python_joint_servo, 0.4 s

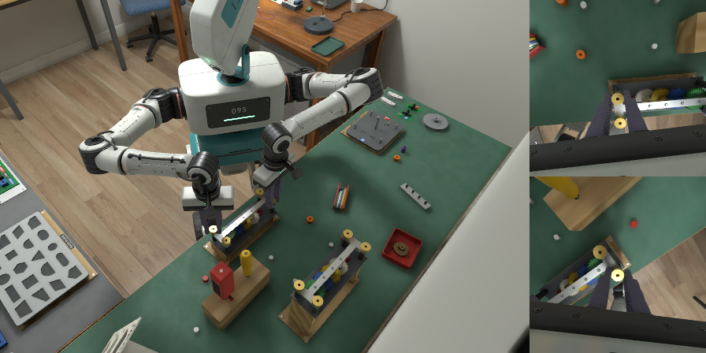R joints 105 34 -88 95 103 -99 -106, 464 -144 111, 0 0 -100, -20 -98 0, 23. L joints 124 20 -107 100 -59 81 108, 406 47 111, 0 0 -100, 58 -81 0, 23. Torso joints 221. Base. Camera 1070 -160 1029, -63 17 -76, 24 97 2
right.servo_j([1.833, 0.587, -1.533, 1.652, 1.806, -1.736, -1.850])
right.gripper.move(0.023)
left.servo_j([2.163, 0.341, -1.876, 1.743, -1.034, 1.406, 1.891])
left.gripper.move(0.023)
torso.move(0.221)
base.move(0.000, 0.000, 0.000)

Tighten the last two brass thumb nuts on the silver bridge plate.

right.servo_j([1.866, 0.589, -1.581, 1.652, 1.831, -1.704, -0.959])
right.gripper.move(0.000)
left.servo_j([2.059, 0.365, -1.757, 1.741, -1.121, 1.494, 1.045])
left.gripper.move(0.000)
torso.move(0.222)
